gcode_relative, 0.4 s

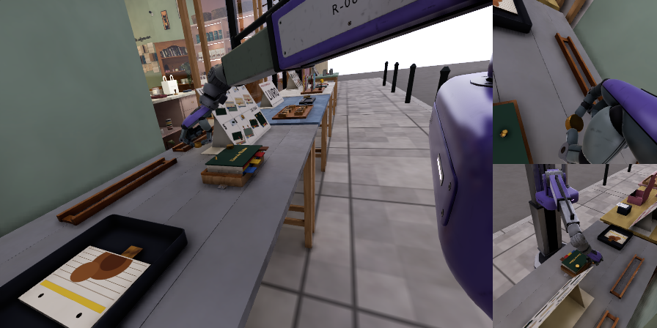R 730 -160 892, 1 -1 -100, 65 76 0, 3, tips 18 30 104, 18 64 105, 7 32 71, -8 28 65, -17 31 57. Base. Camera 176 306 1107, 57 -73 -39, -81 -57 -12

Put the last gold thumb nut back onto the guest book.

G91 G1 X-37.1 Y5.2 Z3.9 A0.0 B-0.3 C38.8 S0.0
